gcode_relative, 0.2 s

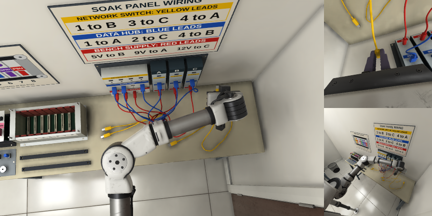R 741 -443 185, 45 -10 -89, 22 98 0, 13. Base. Camera 491 -165 1189, 24 -6 -97, -25 -97 0

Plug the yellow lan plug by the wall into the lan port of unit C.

G91 G1 X1.2 Y32.5 Z40.6 A0.0 B0.3 C1.6 S0.0
